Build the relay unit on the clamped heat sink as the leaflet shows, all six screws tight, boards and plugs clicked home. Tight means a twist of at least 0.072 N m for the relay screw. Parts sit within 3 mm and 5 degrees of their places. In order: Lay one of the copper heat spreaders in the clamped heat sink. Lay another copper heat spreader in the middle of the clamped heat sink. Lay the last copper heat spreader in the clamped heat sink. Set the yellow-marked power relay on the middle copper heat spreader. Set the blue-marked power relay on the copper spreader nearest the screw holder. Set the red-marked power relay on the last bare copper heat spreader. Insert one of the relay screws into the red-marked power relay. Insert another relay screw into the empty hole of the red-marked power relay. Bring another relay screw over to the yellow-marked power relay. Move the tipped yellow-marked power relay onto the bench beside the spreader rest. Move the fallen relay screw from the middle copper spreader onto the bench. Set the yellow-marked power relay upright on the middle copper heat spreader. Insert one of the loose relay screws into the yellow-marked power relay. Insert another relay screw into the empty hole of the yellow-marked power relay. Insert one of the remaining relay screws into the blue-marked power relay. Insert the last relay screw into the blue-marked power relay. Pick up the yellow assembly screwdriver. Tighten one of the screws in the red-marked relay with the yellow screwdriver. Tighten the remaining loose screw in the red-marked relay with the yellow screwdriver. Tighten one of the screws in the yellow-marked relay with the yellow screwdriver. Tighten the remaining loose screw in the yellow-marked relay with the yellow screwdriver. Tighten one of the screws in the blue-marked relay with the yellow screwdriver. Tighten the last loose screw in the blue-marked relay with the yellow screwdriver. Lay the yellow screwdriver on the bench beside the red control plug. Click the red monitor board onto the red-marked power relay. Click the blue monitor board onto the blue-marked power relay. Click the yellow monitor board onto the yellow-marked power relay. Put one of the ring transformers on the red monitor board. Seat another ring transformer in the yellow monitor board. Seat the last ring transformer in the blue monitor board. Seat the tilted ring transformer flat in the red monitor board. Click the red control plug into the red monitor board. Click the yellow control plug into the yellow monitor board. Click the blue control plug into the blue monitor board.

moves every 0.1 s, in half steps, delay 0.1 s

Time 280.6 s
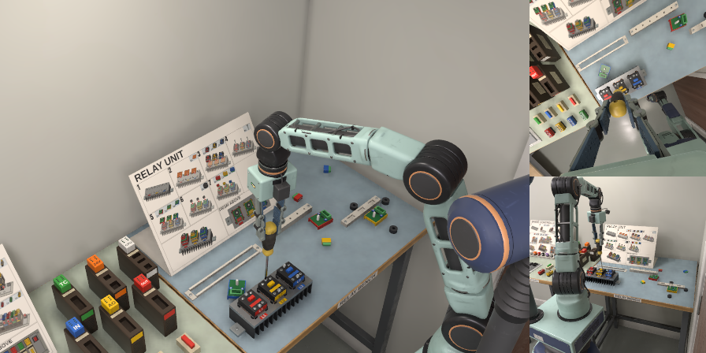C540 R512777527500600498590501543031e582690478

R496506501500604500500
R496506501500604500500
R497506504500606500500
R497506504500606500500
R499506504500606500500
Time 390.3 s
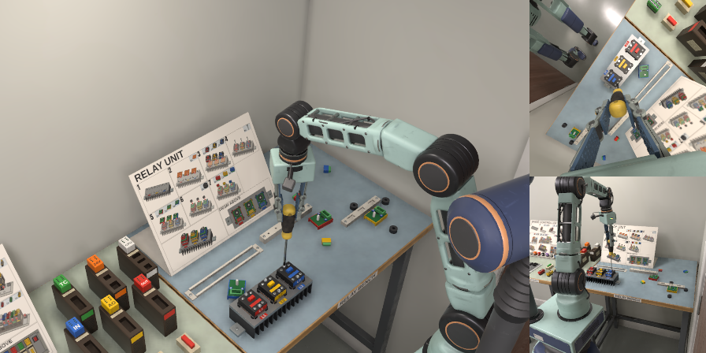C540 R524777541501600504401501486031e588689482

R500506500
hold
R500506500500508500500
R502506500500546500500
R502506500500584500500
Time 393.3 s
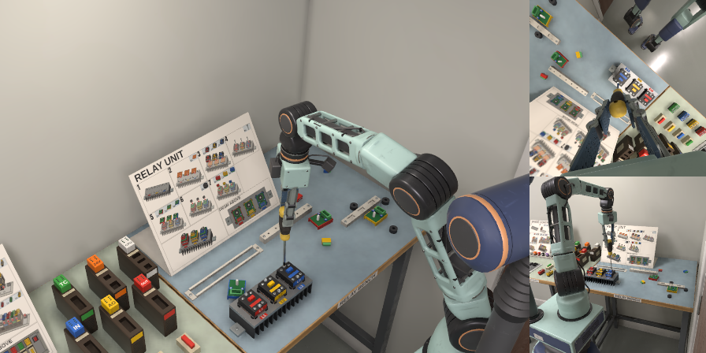C540 R523777540497600500515501401031e576691470

R500494498500418500500
R500500498500402500500
R501500496498396500500
R503500494500396500500
R503500496500396500500
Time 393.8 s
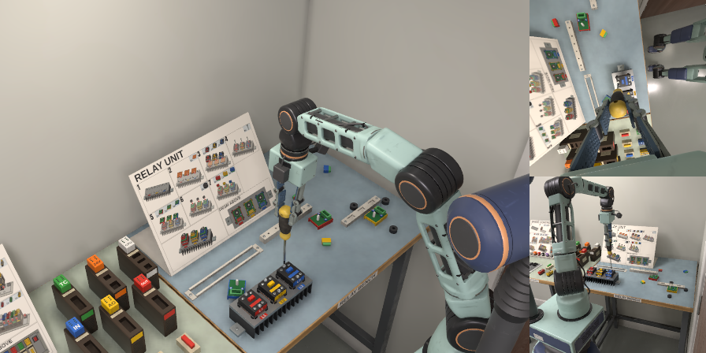C540 R523776539497600498581501441031e579690473

R504500499500396500500
R502500498500396500500
R504500499500396500500e500502508
R504498499500394500500
R504500501500394498500
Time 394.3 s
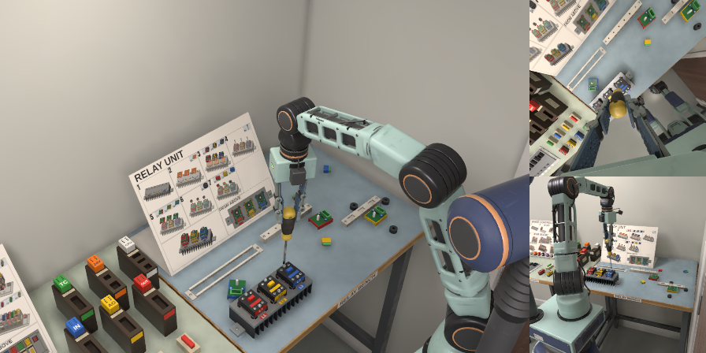C540 R524776538500600497594501534031e581690476

R504500503500394498500
R504500503498394500500
R504500503498398500500
R504500503500396500500
R502500502500394500500
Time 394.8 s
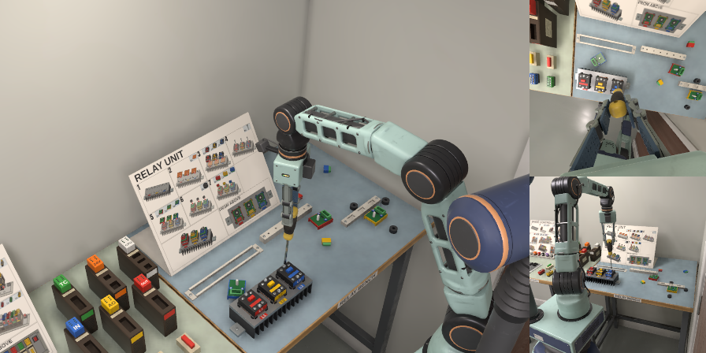C540 R525776539503600498523501597031e582690479

R502500502500396500500
R501500504500396500500
R499500504500396500500
R499500504500396500500
R497500504500396500500e506498499
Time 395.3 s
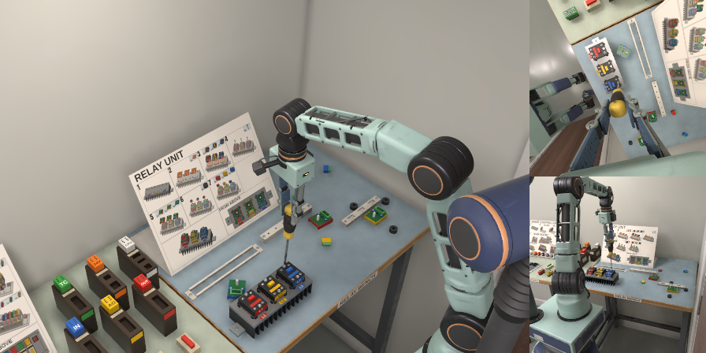C540 R525776540504600502432501573031e585689481

R497500504500396500500
R496500501500394500500
R498500502500402500500
R498508502500440500500
R500514500500478500500
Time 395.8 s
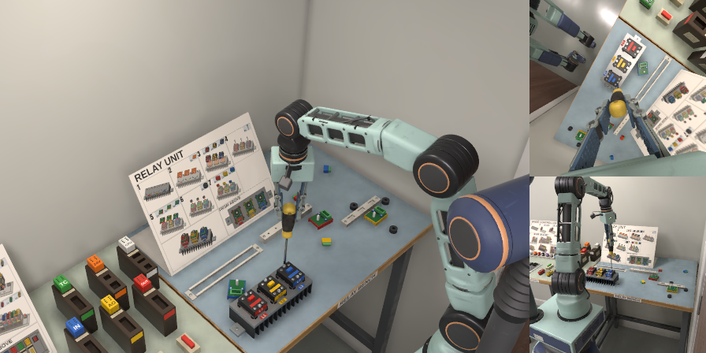C540 R524776541501600504400501490031e588689482

R500512500498496500500
hold
hold
hold
R502506498500544500500
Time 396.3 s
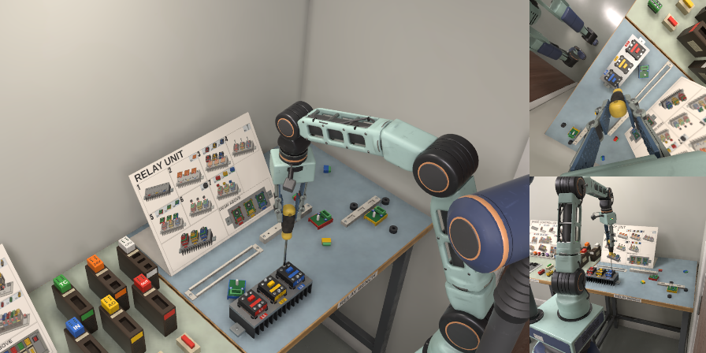C540 R524777541501600503401501486031e588689482

R502506498500588500500
R502506498500604500500
R503506496500608500500
R501506496500608500500
R501506496500606500500
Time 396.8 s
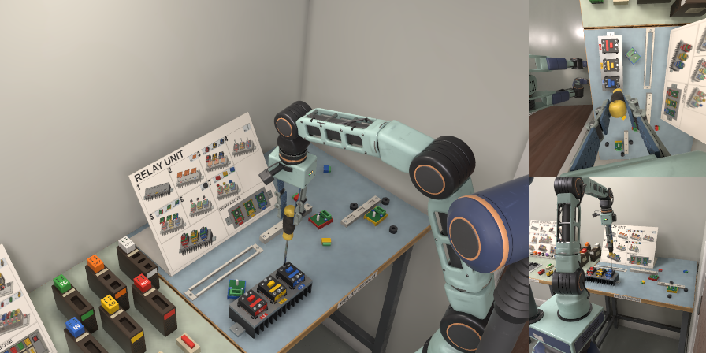C540 R525777540503600502420501561031e586689481

R499506496500608500500e483504491
R499506496500608500500
R499506496500608500500
R496506497500608500500
R496506497500608500500
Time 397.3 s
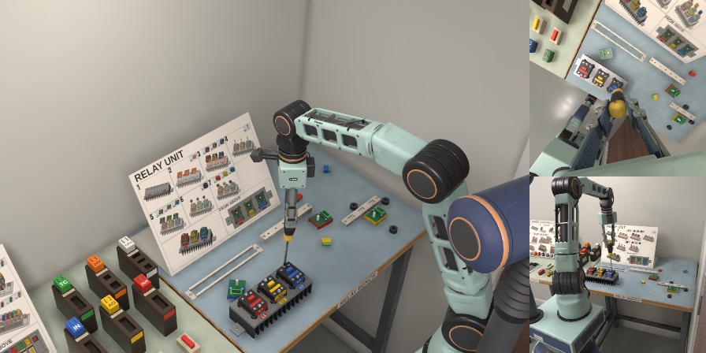C540 R525777539503600499507501600031e583690479

R496506497500608500500
R496506497502608500500
R496506497502604500500
R494506499500608500500e489500486
R496506501500608500500
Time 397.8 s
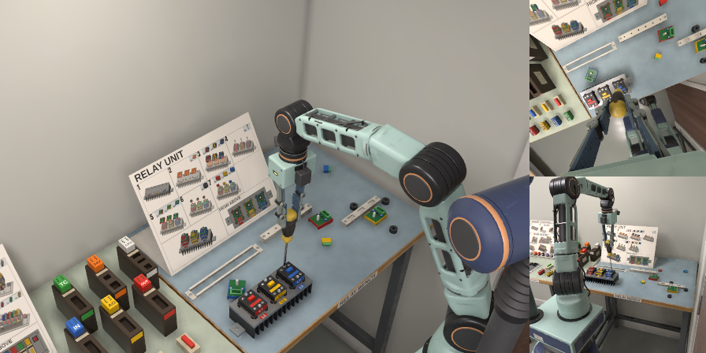C540 R524777538501600497586501550031e581690478

R494504501500608500500
R496504501502608500500
R495504503502608500500
R497504506502608500500
R497504506502608500500
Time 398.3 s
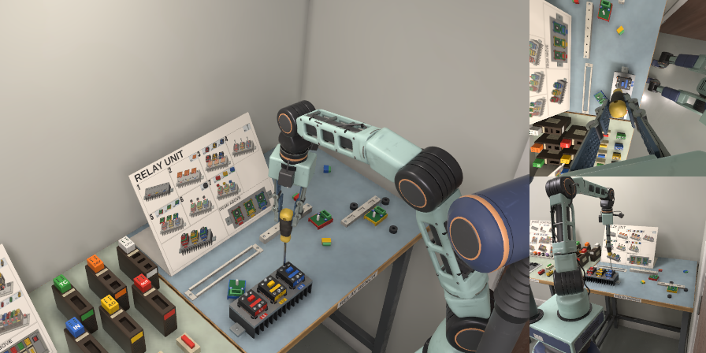C540 R523778539498600497590501456031e579690474

R499504504502608500500e486504479
R499504504502606500500
R499502504502602500500
R499494504502562500500
R500486502500518500500
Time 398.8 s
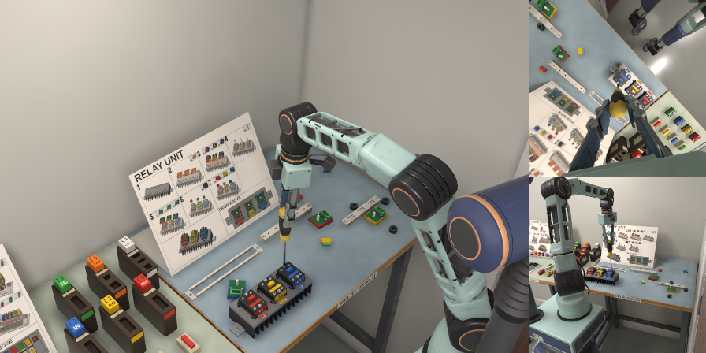C540 R523778540496600500519501402031e576691470

R500486500502462500500
R499494496500418500500
R501500496500398498500
R501500496500396500500
R503500496498398500500
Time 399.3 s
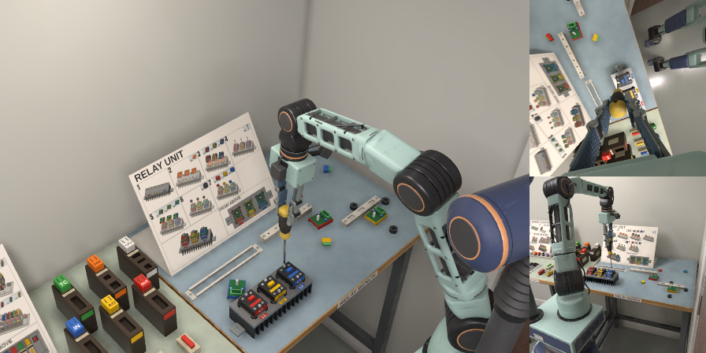C540 R523776539497600499569502427031e578691472

R503500496498396500500
R502502498500394500500
R502500498500396500500
R504498499500398500500e501502506
R504500499500396500500
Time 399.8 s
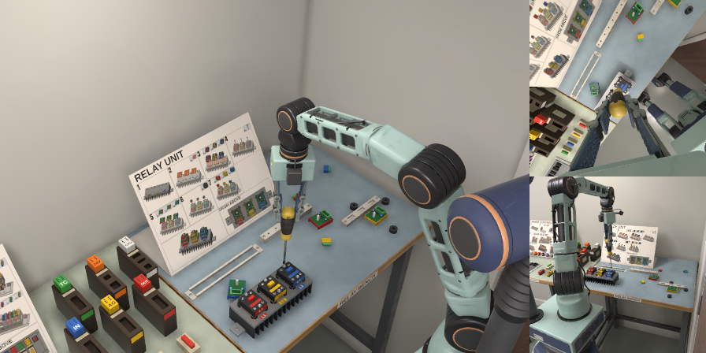C540 R523776539499600497599501516031e580690476

R504500499500396500500
R506500501500394498500
R504500503500396500500
R502500502500396500500
R504500503500394500500
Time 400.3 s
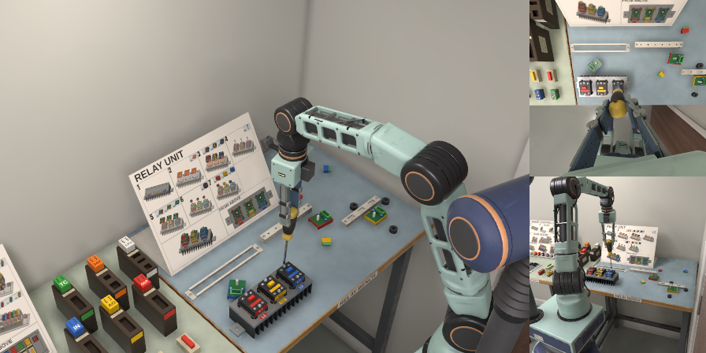C540 R524776539502600498542501591031e582690478

R501500504500394500500
R501500504500396500500
R501500504500396500500
R499500504500396498500
R497500504500394500500
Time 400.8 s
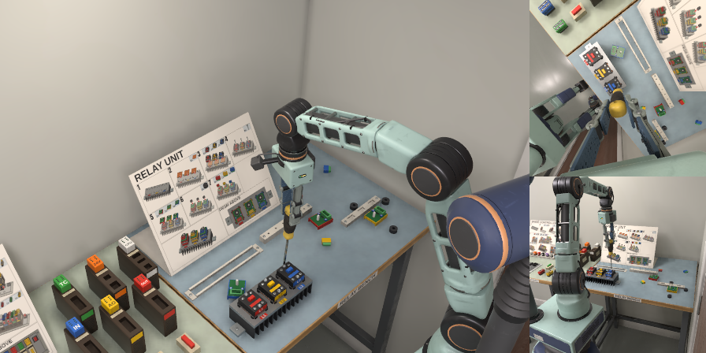C540 R525776540503600501447501585031e585689480

R497500504500396500500e506498501
R500500502500394500500
R498500502500394500500
R497500504500402500500
R498508502500440500500
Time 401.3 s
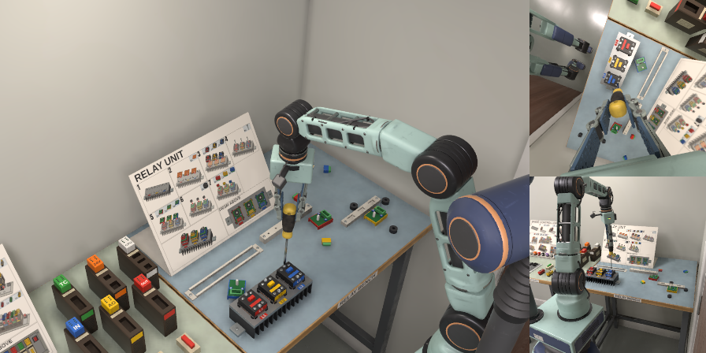C540 R524776541502600504400501504031e587689481

R498514500500478500500
R500512498
R500506500
hold
hold
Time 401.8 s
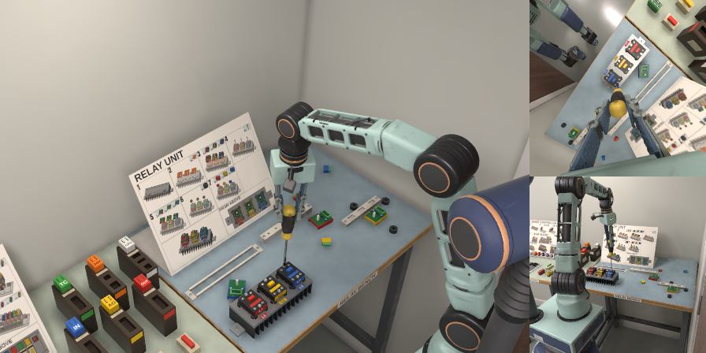C540 R524777541501600504401501486031e588689482

R502506498500544500500
R502506498502588500500
R503506496502604500500
R502506498500606500500
R502506498500606500500
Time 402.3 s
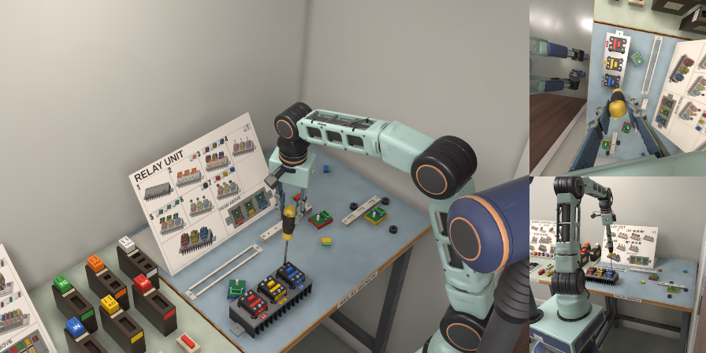C540 R525777540503600503410501544031e587689481

R503506496500608500500e481504492
R501506496500608498500
R499506496500606498500
R501506496500608498500
R501506496500606500500
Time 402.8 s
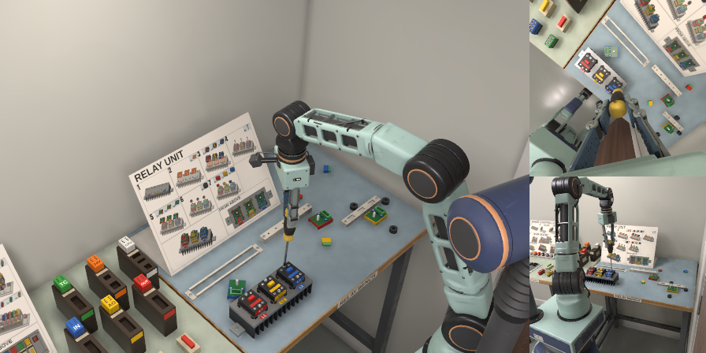C540 R525778539504600500487501599031e583690479

R499506496500606500500
R496506497500606498500
R496506497498606498500
R498506500498606500500
R498506498500606500500
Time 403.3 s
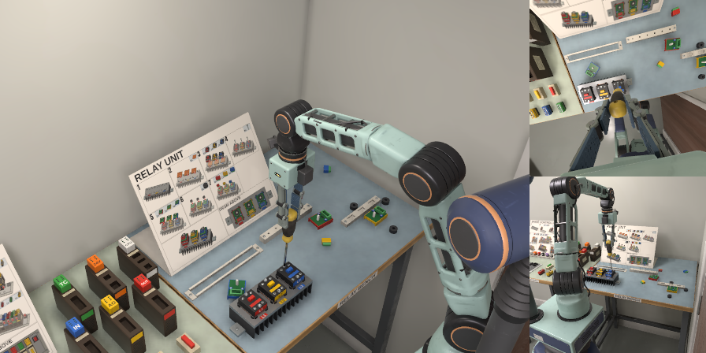C540 R524778539502600496575501566031e581690478

R496506497500610498500e487502485
R494504499500608498500
R496504501498608500500
R498504502500606500500
R498504502500608500500
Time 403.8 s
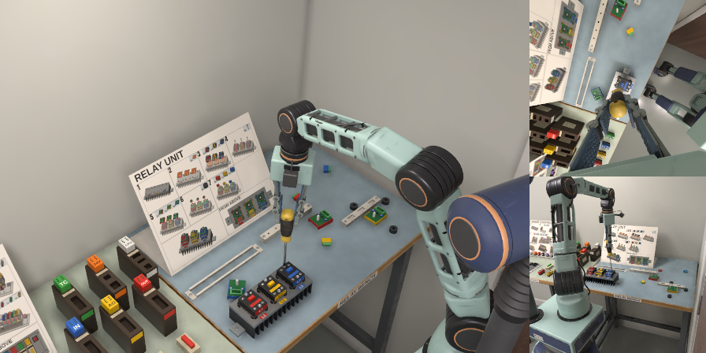C540 R523778539498600497596501474031e579690475

R498504502500606500500
R497504504500608500500e483506480
R497504504500608500500
R497502504500600500500
R500494502500564500500
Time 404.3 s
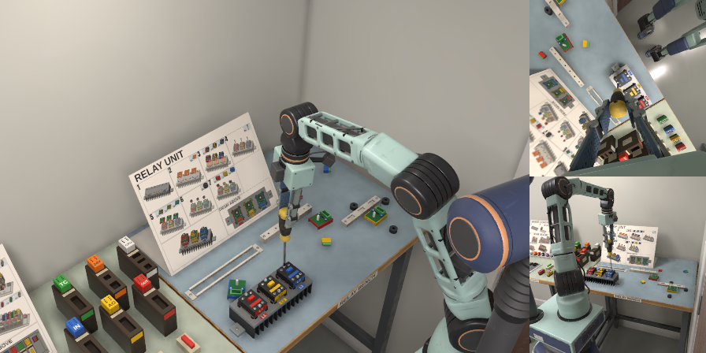C540 R523778539496600500533501406031e577691471

R500486500500518500500
R500486498500460500500
R501494496500418500500
R500500498500400500500
R501500496498396500500
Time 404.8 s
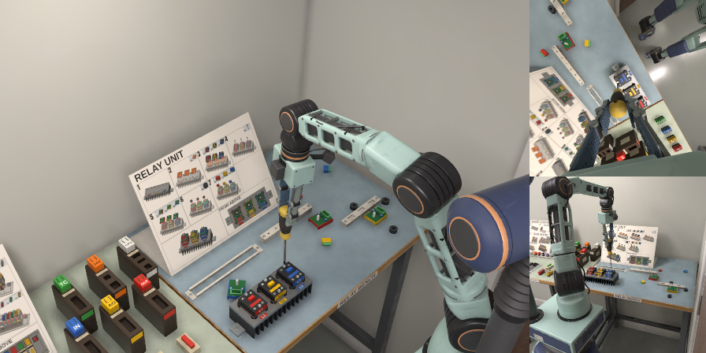C540 R523776539496600499553501415031e577691471

R503500496498396500500
R503500496500396500500
R503500496500396500500e502500509
R504500499500394500500
R504500501500396500500
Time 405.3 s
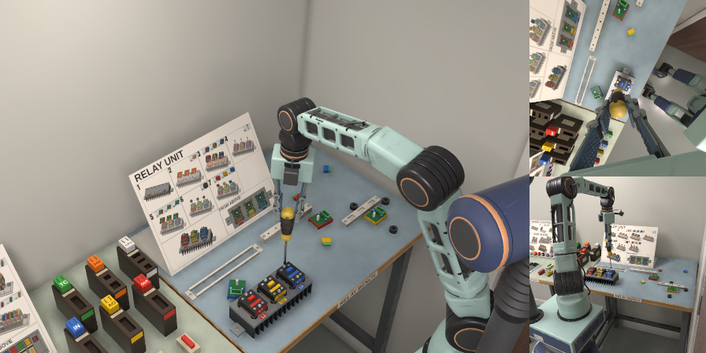C540 R524776538499600496600501497031e580690475

R506500501500396500500
R504500501498396500500
R504500501500396500500
R504500503500396500500
R504500503500394500500
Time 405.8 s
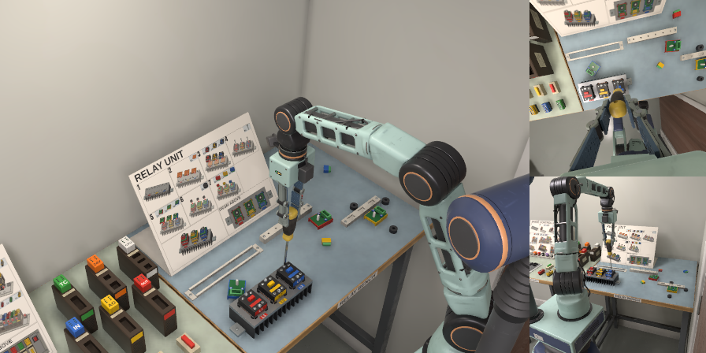C540 R525776539503600497559501581031e581690478

R501500504500394500500
R501500504500396500500
R501500504500394500500e504498499
R500500502500396500500
R498500502500396500500
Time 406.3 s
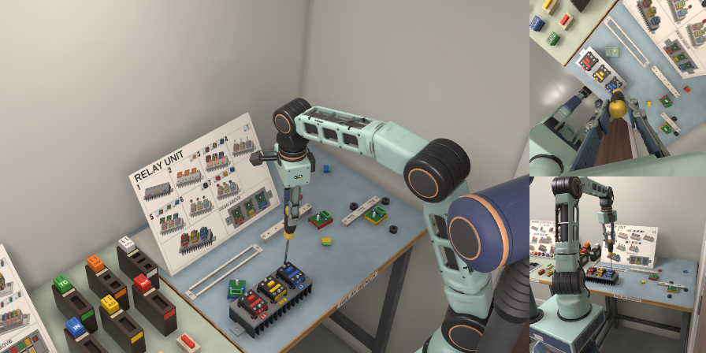C540 R525776540504600500465501594031e583690480

R499500504500396500500
R499500506500394500500
R497500504500396500500
R496498501500394500500
R496500501500404500500
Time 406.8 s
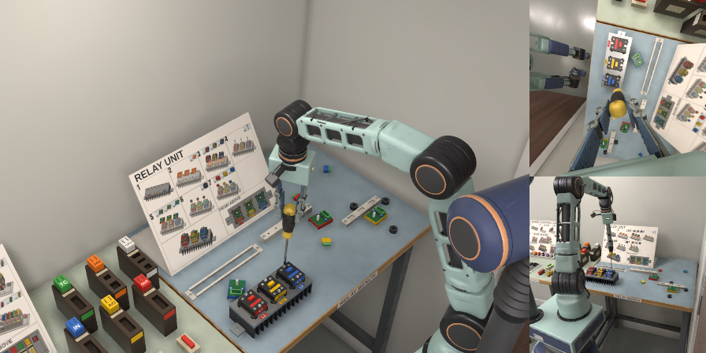C540 R524776541502600504403501522031e586689481

R498508500500442500500
R500516500500478500500
hold
R500506500
R500506500500500500500
hold
R500506500500508500500
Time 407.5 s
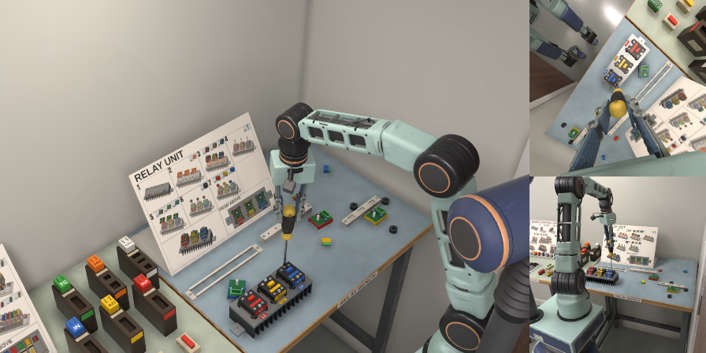C540 R524778541501600504401501486031e588689482

R502506500500542500500
R502506500500580500500
R502506498500596500500
R502506498500598500500
R503506496500600500500
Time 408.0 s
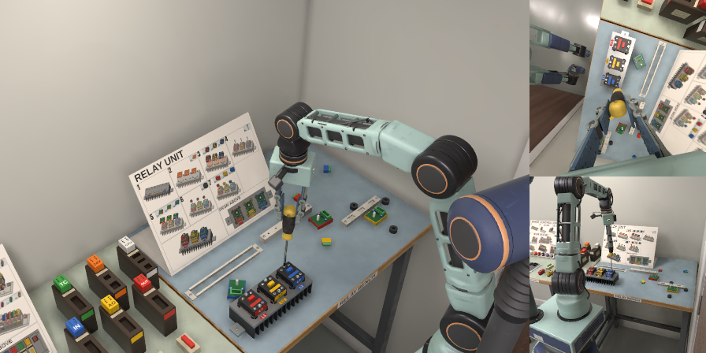C540 R525778540502600503406501533031e587689481

R503506496500602500500e482504490
R501506496500600498500
R499506496500600498500
R501506496500600498500
R501506496500600500500
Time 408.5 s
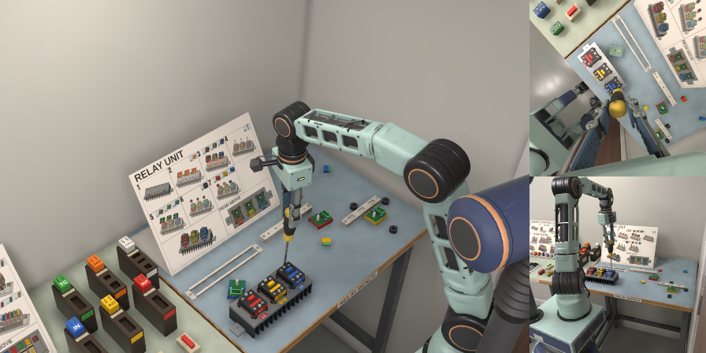C540 R525778539504600500470501595031e583690479

R499506496500604500500
R498506498500600498500
R496506497498600498500
R498506498498602500500
R498506498500602500500
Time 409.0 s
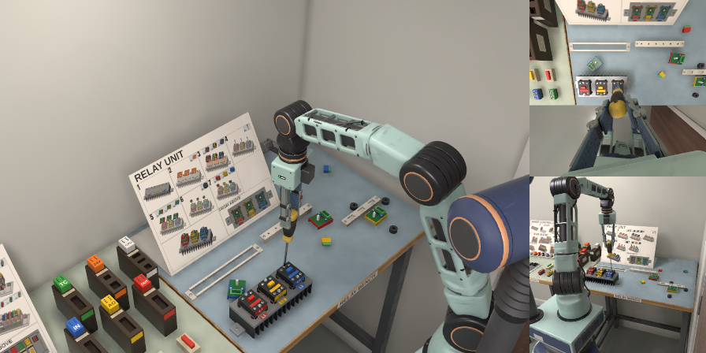C540 R525778539502600497558501582031e581690478

R496506497500596500500
R496504499498562498500
hold
hold
R502504498500504500500
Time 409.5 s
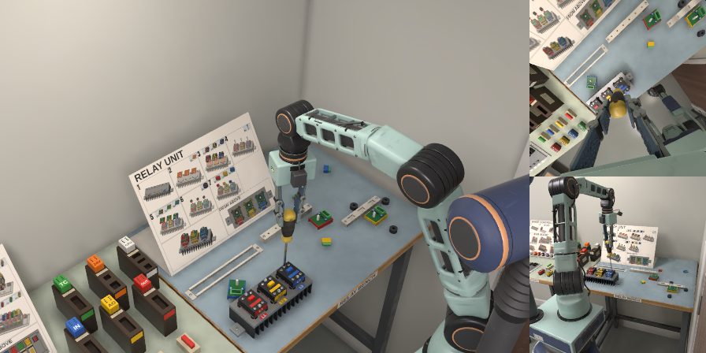C540 R524778538500600496594501533031e580690477

hold
hold
R500504500498498498500
R500500500498492498500
R500476500498492500500
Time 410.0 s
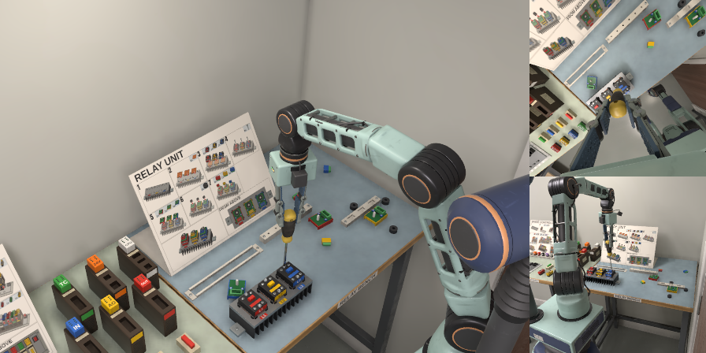C540 R524778538500600496594501533031e580690477

R502448500500498500500e501498494
R504438509498508500500
R506450524496520497500
R512472553490540498500
R520494575486558497500
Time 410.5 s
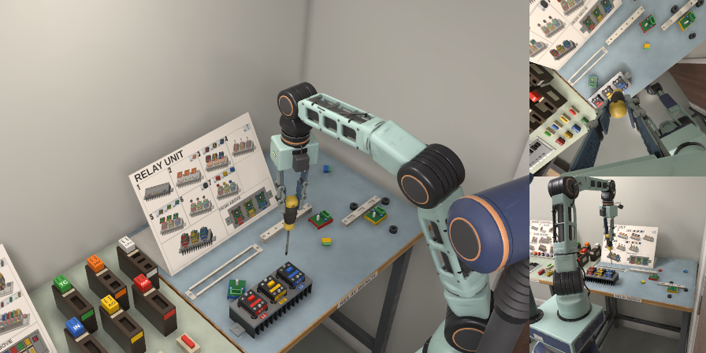C540 R525767541501600495595501530031e580691477

R524512588484570499500
R522522586485570501500
R524526586487570504500
R522526586487568506500
R522526588488568508500
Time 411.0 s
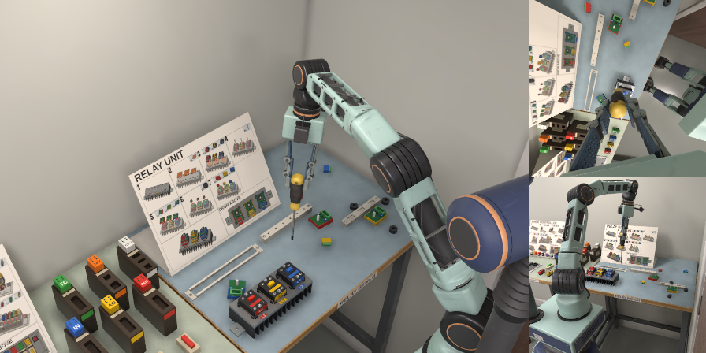C540 R530769563494598481595500469031e571702496

R522524588488570508500
R524524588490570510500
R522524588491568513500
R522524588493570515500
R522524588495570515500
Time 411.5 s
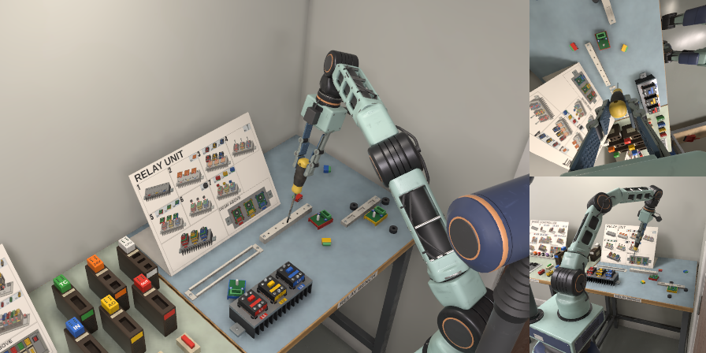C540 R536776587472594480557500418031e574713515

R521524590497570514500e514514523
R521524590499570514500e507510516
R521524590501570515500e507504507
R522524588503570515500e504502503
R521524590507570516500e496500497
